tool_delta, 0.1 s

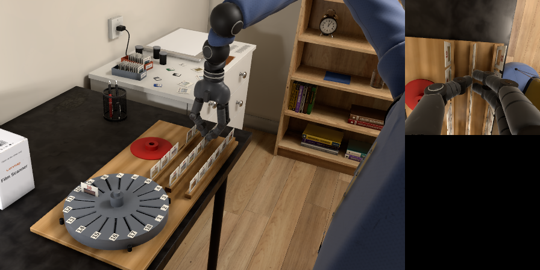R 62 631 1127, -1 100 0, 92 1 -40, 0, tips 0 -11 176, 15 9 178, -15 9 178. Camera 700, 3 50 87, 100 -7 0

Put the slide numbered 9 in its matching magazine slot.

R500500499500500500501t500510495i500492497m500492497
